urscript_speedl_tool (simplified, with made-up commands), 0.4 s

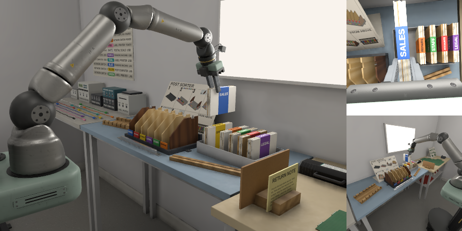R 175 154 1242, 28 93 24, 64 1 -77, 23. Base. Camera 1238, 0 21 98, 100 0 0

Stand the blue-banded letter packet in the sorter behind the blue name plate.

speedl(in_tool([-0.033, -0.217, -0.065, 0.00, 0.00, 0.00]), a=5)
rq_move(255)
set_base([0.000, 0.000, 0.000])
